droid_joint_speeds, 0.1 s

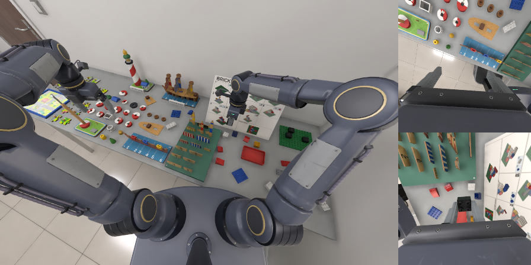R joints -1 33 20 92 -32 68 -38, 484 -132 193, 0 1 -100, 95 -31 0, 31. L joints 10 12 -16 77 -15 83 -24, 415 455 307, 0 0 -100, 0 -100 0, 110. Torso joints 475. Base. Camera 44 5 717, 56 3 -83, 6 -100 0

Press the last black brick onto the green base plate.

[0.54, -0.17, -0.03, 0.14, -0.06, -0.15, -0.53, 1.00, -0.01, 0.00, 0.00, -0.02, 0.00, 0.03, 0.00, 0.00, -0.008, 0.000, 0.000, 0.00]
